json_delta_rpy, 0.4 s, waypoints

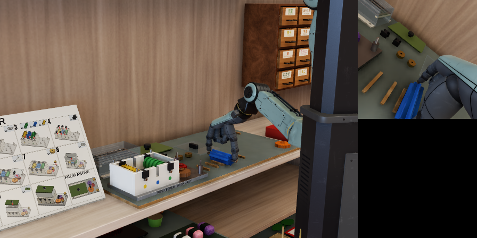R 463 166 56, 2 1 -100, 83 55 3, 70, tips 20 -4 149, 20 117 150, 8 52 90, -14 48 80. Base. Camera -1117 628 579, 95 -18 -24, -19 -98 1

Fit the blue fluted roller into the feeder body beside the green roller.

{"arm": {"position": {"x": -0.2, "y": -0.1, "z": 1.2}, "rotation": {"roll": 0.0, "pitch": -0.1, "yaw": 0.0}, "grip": 0.52, "thumb": {"thumb_x": 0.0, "thumb_y": 6.0, "thumb_z": 0.0}, "index": {"index_x": 0.0, "index_y": -7.0, "index_z": 0.0}, "middle": {"middle_x": 0.3, "middle_y": 0.0, "middle_z": -0.5}, "ring": {"ring_x": 0.0, "ring_y": 0.0, "ring_z": 0.1}}, "base": {"forward": -0.7, "left": 0.0, "turn_left": 0.0}}
